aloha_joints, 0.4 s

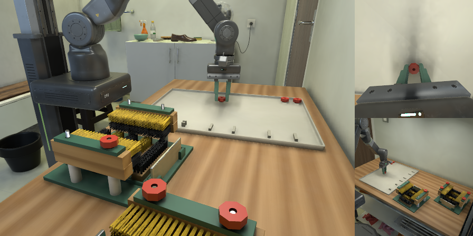R joints -13 53 86 0 40 93, 573 53 31, 0 0 -100, -98 -19 0, 27. Torso joints 434. Base. Camera 693 -799 301, -30 88 -38, 95 32 -1
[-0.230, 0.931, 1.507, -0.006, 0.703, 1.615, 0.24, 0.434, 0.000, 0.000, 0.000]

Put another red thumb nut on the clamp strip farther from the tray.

[-0.138, 0.828, 1.571, -0.006, 0.741, 1.388, 0.14, 0.434, 0.000, 0.000, 0.000]
